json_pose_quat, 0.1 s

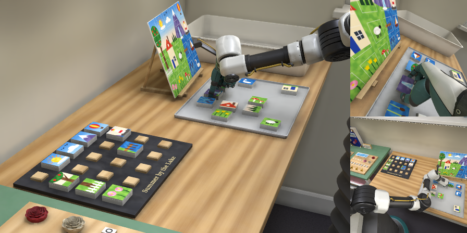R 288 -734 20, 23 -14 -96, -51 -86 0, 28, tips 15 17 124, 15 76 125, 6 44 69, -9 41 62, -21 40 56. Base. Camera 687 871 686, -15 -90 -42, -99 15 3
{"arm": {"position": [0.288, -0.734, 0.020], "rotation": [0.038, 0.955, -0.261, 0.133], "gripper": 0.028, "thumb": [0.015, 0.017, 0.124], "index": [0.015, 0.076, 0.125], "middle": [0.006, 0.044, 0.069], "ring": [-0.009, 0.041, 0.062], "little": [-0.021, 0.040, 0.056]}, "base": [0.000, 0.000, 0.000]}

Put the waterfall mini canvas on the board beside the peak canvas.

{"arm": {"position": [0.288, -0.734, 0.033], "gripper": 0.013, "thumb": [0.015, 0.028, 0.123], "index": [0.016, 0.065, 0.124], "middle": [0.006, 0.044, 0.066], "ring": [-0.010, 0.041, 0.059], "little": [-0.021, 0.040, 0.054]}}
